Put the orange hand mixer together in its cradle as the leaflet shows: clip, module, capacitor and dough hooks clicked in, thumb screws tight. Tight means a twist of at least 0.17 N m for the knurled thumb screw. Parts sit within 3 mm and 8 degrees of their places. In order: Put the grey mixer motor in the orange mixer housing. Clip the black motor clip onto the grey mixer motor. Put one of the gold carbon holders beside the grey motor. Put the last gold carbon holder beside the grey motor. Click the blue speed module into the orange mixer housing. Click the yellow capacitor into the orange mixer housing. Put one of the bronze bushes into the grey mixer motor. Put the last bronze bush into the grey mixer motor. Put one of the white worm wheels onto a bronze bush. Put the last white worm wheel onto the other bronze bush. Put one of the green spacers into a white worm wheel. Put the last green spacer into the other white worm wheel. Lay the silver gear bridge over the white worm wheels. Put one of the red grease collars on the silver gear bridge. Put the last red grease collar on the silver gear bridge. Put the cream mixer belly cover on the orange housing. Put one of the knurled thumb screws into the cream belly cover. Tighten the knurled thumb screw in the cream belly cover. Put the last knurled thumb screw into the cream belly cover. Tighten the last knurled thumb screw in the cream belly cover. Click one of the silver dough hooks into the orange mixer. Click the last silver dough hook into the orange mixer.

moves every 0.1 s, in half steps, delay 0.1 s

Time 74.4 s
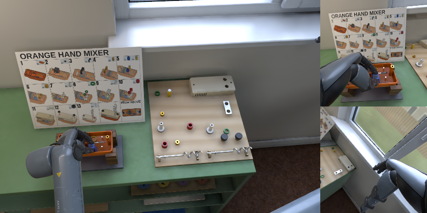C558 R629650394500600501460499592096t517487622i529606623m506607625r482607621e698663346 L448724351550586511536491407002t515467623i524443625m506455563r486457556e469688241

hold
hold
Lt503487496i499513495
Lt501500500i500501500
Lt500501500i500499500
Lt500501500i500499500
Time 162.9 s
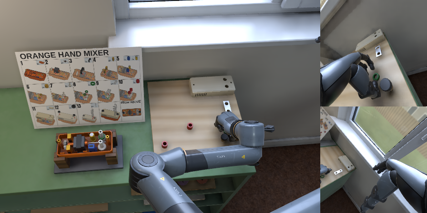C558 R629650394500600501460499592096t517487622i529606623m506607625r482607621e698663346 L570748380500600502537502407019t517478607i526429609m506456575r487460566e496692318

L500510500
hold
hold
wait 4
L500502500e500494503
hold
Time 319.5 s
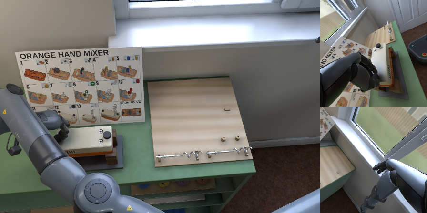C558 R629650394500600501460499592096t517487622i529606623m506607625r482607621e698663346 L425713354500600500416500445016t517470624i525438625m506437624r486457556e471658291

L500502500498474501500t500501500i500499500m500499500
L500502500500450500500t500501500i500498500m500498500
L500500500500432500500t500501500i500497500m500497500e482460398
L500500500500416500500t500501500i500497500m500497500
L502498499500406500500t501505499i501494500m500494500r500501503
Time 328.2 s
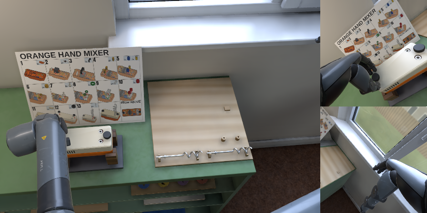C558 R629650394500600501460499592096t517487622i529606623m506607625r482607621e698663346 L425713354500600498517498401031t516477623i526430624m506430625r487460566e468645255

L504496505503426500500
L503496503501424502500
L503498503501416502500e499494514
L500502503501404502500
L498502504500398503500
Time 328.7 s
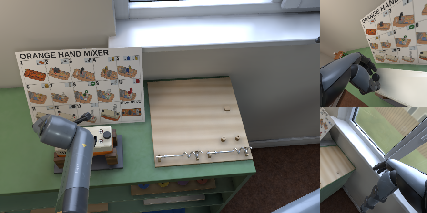C558 R629650394500600501460499592096t517487622i529606623m506607625r482607621e698663346 L425712355501600500579499439031t516477623i526430624m506430625r487460567e469645252

L498504501498398501500
L498502501498396501500e504490590
L498502501498394501500
L498500501498394501500
L499504498499396498500e519510603
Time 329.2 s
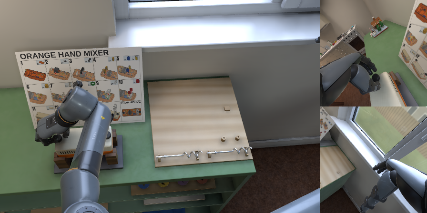C558 R629650394500600501460499592096t517487622i529606623m506607625r482607621e698663346 L424713355500600500595500530031t516477623i526430624m506430625r487460567e469643272

L499504498499396498500
L500502500497396500500
L504502499497426500500
L506502500499468498500
L502500499
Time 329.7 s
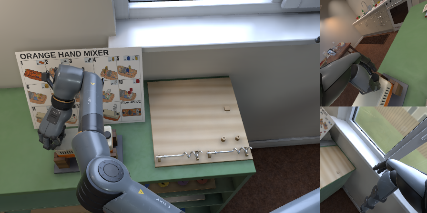C558 R629651395500600501460499592096t517487622i529606623m506607625r482607621e698663346 L424714355500600500544501590031t516477623i526430624m506430625r487460567e475649296

hold
hold
hold
Lt500499500m500501500
Lt500495500i499505500m500505500
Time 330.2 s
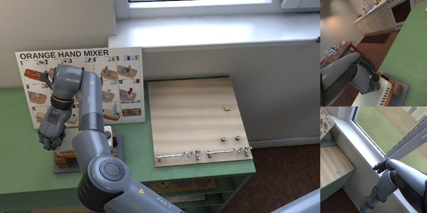C558 R629650394500600501460499592096t517487622i529606623m506607625r482607621e698663346 L424714355500600500544500590031t516477623i526430624m506430625r487460567e475650297

Li499509500
Lt500496500i499506500m500505500
Lt500496500i500504500m500505500
Lt500499500i500500499m500501500
Lt501493498i500503499m500502498r500499498
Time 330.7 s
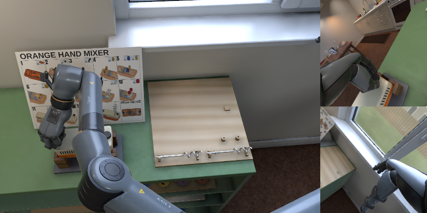C558 R629650394500600501460499592096t517487622i529606623m506607625r482607621e698663346 L424714355500600500544500590020t516473624i525436624m506436625r487460567e475650297

Lt502488496i500506498m500504497r500500497
Lt502487496i499507498m500506497r500500497
Lt501487496i499508498m500506498r500500497
Lr500500497
L500500500500528500500r500500497
L500500500500566500500r500500497e483466441
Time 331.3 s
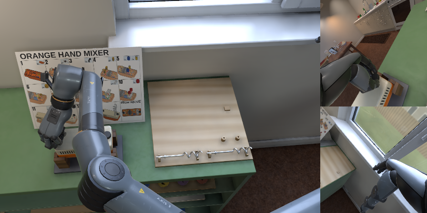C558 R629650394500600501460499592096t517487622i529606623m506607625r482607621e698663346 L424714355500600499546500589017t516471623i525437624m506437624r487460562e475650297

L502500499500588500500t502487497r500500497
L503500500500596500500t502484496i499509498m500507498
L503502500502600499500t502482495i499510497m500507497r500499498
L503502500502606499500m500508497
L503502500502608499500
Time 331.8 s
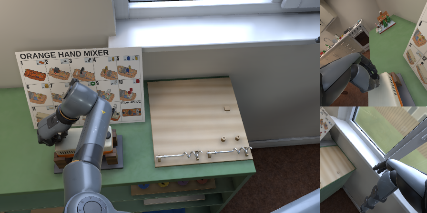C558 R629650394500600501460499591096t517487622i529606623m506607625r482607621e698663346 L425714355500600499597500524017t517470623i525436625m506437624r487459558e470643277

L503502500502610499500r500499499e497502406
L503502500500608500500
L504502502500604500500
L503502500502596499500
L503502500500586497500
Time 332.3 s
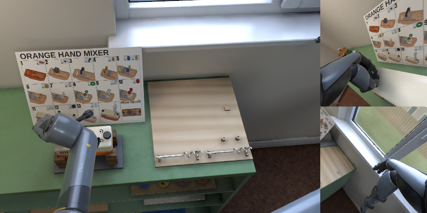C558 R628650394500600501460499591096t517487622i529606623m506607625r482607621e698663346 L425714355499600499574500432016t516470623i525436624m506437624r487458557e469645254

L503502500500576497500
L503502500499568498500
L503502500500564500500
L502502499500562500500
L502502499499562498500
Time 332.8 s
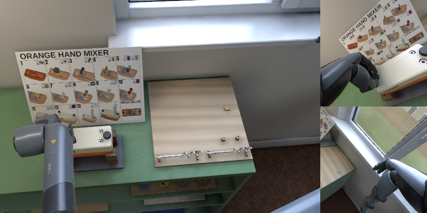C558 R629650394500600501460499592096t517487622i529606623m506607625r482607621e698663346 L424714355499600500516500401016t516470623i525437624m506437624r487458557e468645253

L501502502499564498500
L501502502499570498500e495514561
L502502499500576500500
L500500500500576500500
L500500500499574498500
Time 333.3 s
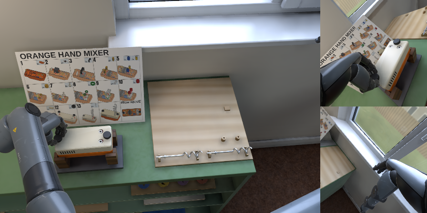C558 R629650394500600501460499592096t517487622i529606623m506607625r482607621e698663346 L424714355500600500454500411016t516470623i525437624m506437624r487458557e467649267

L500500500497568500500
L500500500498560501500
L500500500498542501500
L502500499
L502500499498504501500
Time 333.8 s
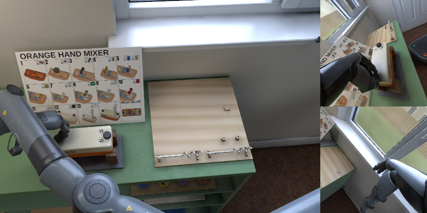C558 R629650394500600501460499592096t517487622i529606623m506607625r482607621e698663346 L424714355500600500417500445017t516471623i525437624m506438624r487458557e470658291

hold
Lt503482494m500506498r500499499
L500500500t501491498i500504499m500503499
L498500501t500501500i500499500m500500499r500501500
L498500501498486501500m500499500r500501501
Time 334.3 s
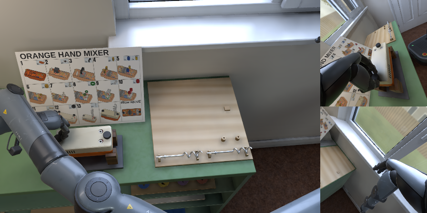C558 R629650394500600501460499592096t517487622i529606623m506607625r482607621e698663346 L425714355500600500416500446017t516471623i525437624m506438624r486457556e471659292

L498498501498462501500t500501500i500498500m500498500
L499498498500448500500t500501500i500498500m500497500
L500498497502430499500t500502500i500497500m500496500
L502496499500410500500t501504500i500495500m500494500r500501504
L502494499501404502500m500495501r500501505e502458394
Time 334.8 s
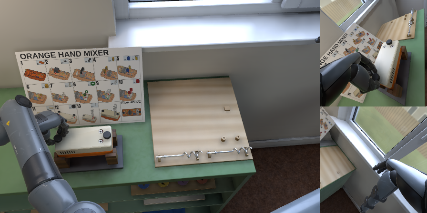C558 R629650394500600501460499592096t517487622i529606623m506607625r482607621e698663346 L424714355500600499449499414024t516475623i525434624m506434624r487458557e467653275

L503494500501410502500t500502500r500501505
L501496502501416502500r500501505
L500498503501420502500i500499500r500501504
L500498503504424502500r500500503
L501496502504426502500
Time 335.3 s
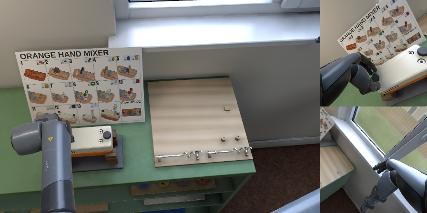C558 R629650394500600501460499592096t517487622i529606623m506607625r482607621e698663346 L425713355501600498525498403031t516477624i526430624m506430625r487460565e468646254

L501494502501426502500r500500501
L500496503500422503500
L498500501500412503500e497494527
L498502501501400502500
L497500503501396502500
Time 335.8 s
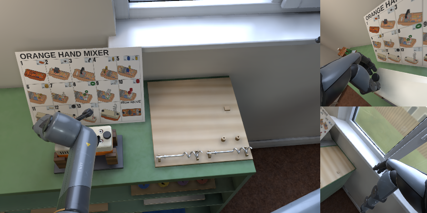C558 R629650394500600501460499592096t517487622i529606623m506607625r482607621e698663346 L425713355501600499585499447031t516477624i526429624m506430625r487460567e468646253

L497502503498394501500e500494585
L498504501498394501500
L498502501498396501500
L499502498497396500500e517506605
L499502498497394500500
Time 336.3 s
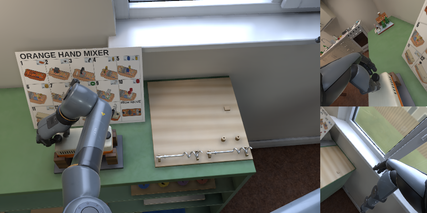C558 R629650394500600501460499592096t517487622i529606623m506607625r482607621e698663346 L425714355500600500592500540031t516477624i526429624m506430625r487460567e469645275

L497500500498394501500
L500502500499406498500
L503502500499446498500
hold
hold
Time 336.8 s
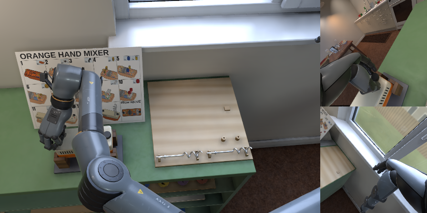C558 R629651395500600501460499592096t517487622i529606623m506607625r482607621e698663346 L424714355500600500541500591031t516477624i526429624m506430625r487460567e475651297

L500498497500500500500
hold
hold
Lt500496500i500503500m500504500
L500498500t500495500i499508500m500505500
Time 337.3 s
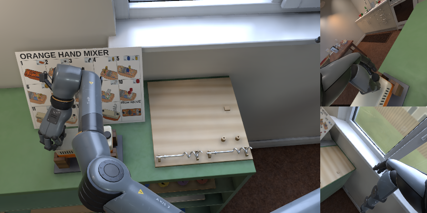C558 R629650394500600501460499592096t517487622i529606623m506607625r482607621e698663346 L424714355500600499541500591031t516477624i526429624m506430625r487460567e475651297

L500498500t500495500i499509500m500505500
Lt500496500i500504500m500505500
Lt501500500m500502500
Lt501494498i500503499m500502499r500500499
Lt501488497i499506498m500504498r500500497
Lt501486496i499507498m500505497
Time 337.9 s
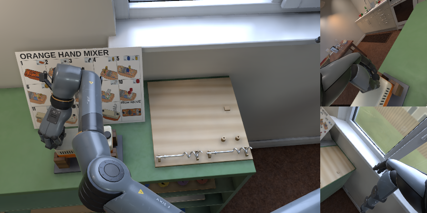C558 R629650394500600501460499592096t517487622i529606623m506607625r482607621e698663346 L424714355500600499541500591020t517473623i525436625m506436625r487460566e475651298

Li499508498m500506498r500500497
Lr500500497
L500500500500512500500r500500497
L500500500500546500500r500500497e486476457
L500500500500580500500r500500497
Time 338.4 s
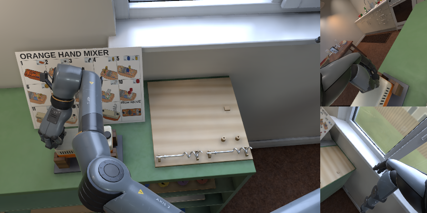C558 R629650394500600501460499592096t517487622i529606623m506607625r482607621e698663346 L424714355500600499544501590017t516471623i525437625m506438624r487460561e475651297

L501500502502596499500t502487497i499508498
L501500502502600499500t502485496i499509497m500506497r500499498e478478405
L501502502502604499500t502483495i499510497m500507497
L503502500500608500500t502481494i499511496m500508496r500499499
L504502502500608500500m500508497r500499499
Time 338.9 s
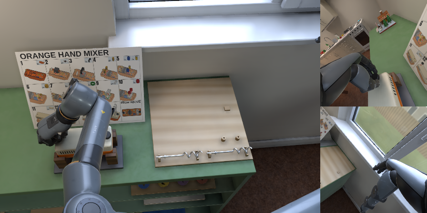C558 R629650394500600501460499591096t517487622i529606623m506607625r482607621e698663346 L424714355500600499597500525017t516471623i525437624m506438624r487459558e469645274

L504502502502610499500r500499499
L503502500502606499500r500499499
L503502500502602499500
L501502502500592497500
L501502502500580500500e503494495
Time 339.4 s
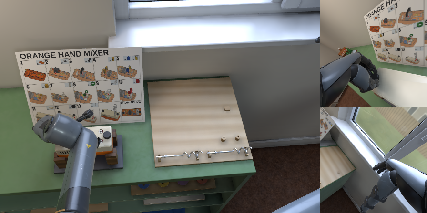C558 R628650394500600501460499591096t517487622i529606623m506607625r482607621e698663347 L425714355500600499574500433016t516470623i525437624m506437624r486458556e468646252

L501502502500572500500
L501502502499568498500
L501502502499564498500
L501502502500562500500
L501502502500564500500
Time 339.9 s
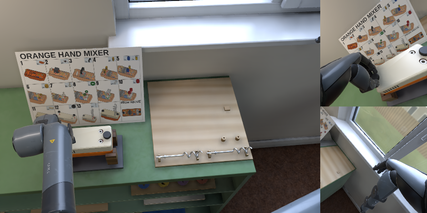C558 R629650394500600501460499592096t517487622i529606623m506607625r482607621e698663346 L424714355500600499516499401016t516470623i525437624m506438624r486458556e468646254

L501502502499570498500
L501500502499576498500
L501500502499578498500
L498500501497574500500e504530595
L498500501498570501500
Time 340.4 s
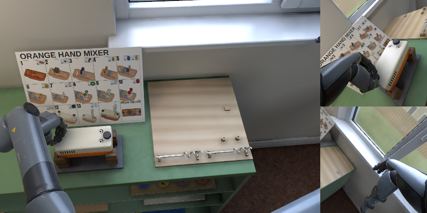C558 R629650394500600501460499592096t517487622i529606623m506607625r482607621e698663346 L424714355500600500453500412016t516471623i525437624m506438624r486458556e466651269

L498500501498562501500
L500500500499550498500
L500500500497528500500
hold
Lm500506498
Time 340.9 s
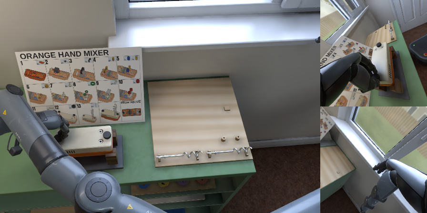C558 R629650394500600501460499592096t517487622i529606623m506607625r482607621e698663346 L424714355500600500417500445016t517471623i525437624m506439624r486458556e471659292

hold
Lt501487496i499508498m500504498
Lt500496499i500502499m500501499
Lt500501500i500499500m500499500
Lt500501500i500499500m500499500
Lt500502500i500498500m500498500
Lt500502500i500498500m500498500
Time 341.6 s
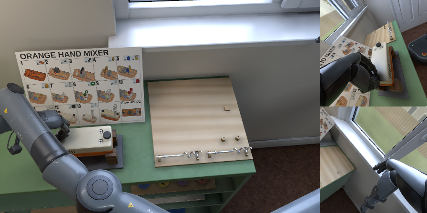C558 R629650394500600501460499592096t517487622i529606623m506607625r482607621e698663346 L424714355500600499416499445021t517473623i525435624m506437624r486458556e471659293

Lt500504500i500495500m500494500r500501502
Lt500504500m500494500r500501505
Lt500502500r500502506
Lr500501506
L500500500500496500500r500501505
L498500501500478500500
